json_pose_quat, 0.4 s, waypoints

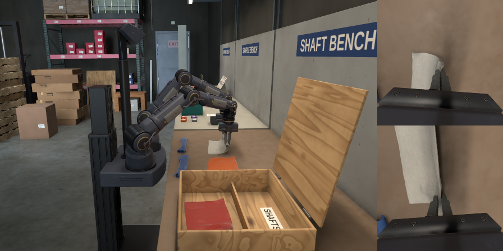R 542 118 862, -4 0 -100, 100 -1 -4, 9. L 545 307 878, -2 1 -100, 100 0 -2, 2. Base. Camera 304 -1578 1374, 0 97 -23, 100 -1 -1
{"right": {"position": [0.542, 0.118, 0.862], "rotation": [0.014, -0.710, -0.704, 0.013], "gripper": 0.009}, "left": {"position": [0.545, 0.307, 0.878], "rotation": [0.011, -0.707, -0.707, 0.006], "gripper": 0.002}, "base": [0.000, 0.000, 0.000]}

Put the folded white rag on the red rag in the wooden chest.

{"right": {"position": [0.469, 0.112, 0.996], "rotation": [0.001, -0.710, -0.704, 0.003], "gripper": 0.006}, "left": {"position": [0.471, 0.300, 0.998], "rotation": [0.001, -0.706, -0.708, -0.001]}}
